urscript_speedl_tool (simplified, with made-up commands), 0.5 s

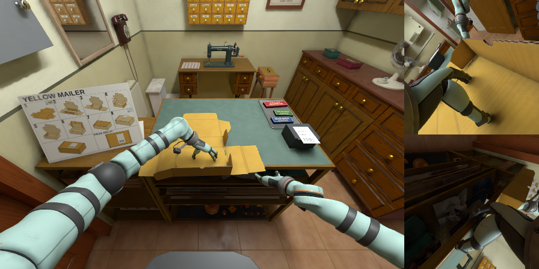R 285 566 339, 31 47 83, -94 30 17, 59, tips 13 3 104, 18 75 105, 3 75 105. L 10 553 407, 3 100 0, -99 3 10, 81, tips 13 8 102, 18 -89 104, 4 -88 105. Base. Head 0 40. Camera 566, 0 70 72, 100 0 0

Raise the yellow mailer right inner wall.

right: speedl(in_tool([-0.119, -0.011, -0.067, -0.20, 0.14, -0.09]), a=5)
right: rq_move(69)
right: set_thumb([0.000, 0.000, 0.000])
right: set_index([0.000, 0.000, 0.000])
right: set_middle([0.000, 0.000, 0.000])
left: speedl(in_tool([0.000, 0.000, 0.000, 0.00, 0.00, 0.00]), a=5)
left: rq_move(0)
left: set_thumb([0.000, 0.000, 0.000])
left: set_index([0.000, 0.000, 0.000])
left: set_middle([-0.001, -0.002, 0.002])
set_base([0.000, 0.000, 0.000])
set_head([0.00, 0.00])
